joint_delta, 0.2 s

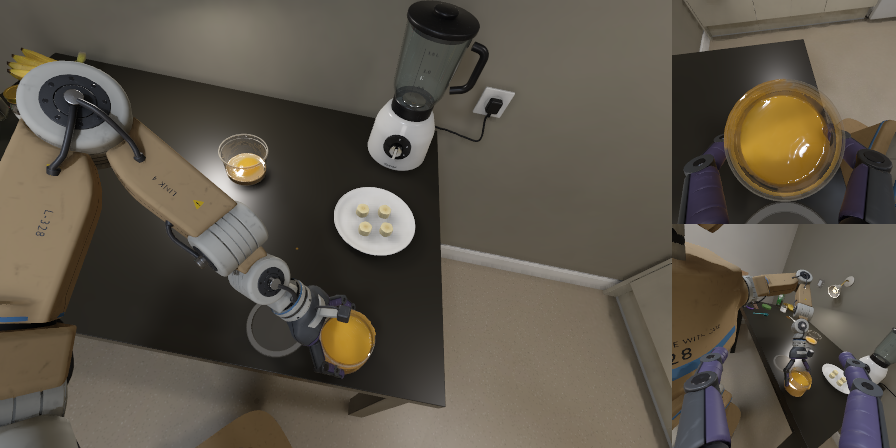R joints 74 40 -19 119 -66 39 161, 307 -81 321, -20 96 -19, 91 25 33, 126, tips 0 -74 146, 0 74 147. L joints -46 132 38 132 -20 -12 -160, 415 176 39, 41 -50 -76, -78 -63 0, 88, tips 0 54 146, 0 -51 147. Torso joints 300. Camera 256 106 636, 41 40 -82, 81 -58 12

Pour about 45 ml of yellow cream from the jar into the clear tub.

L501500500501499500501487t500501500i500499500
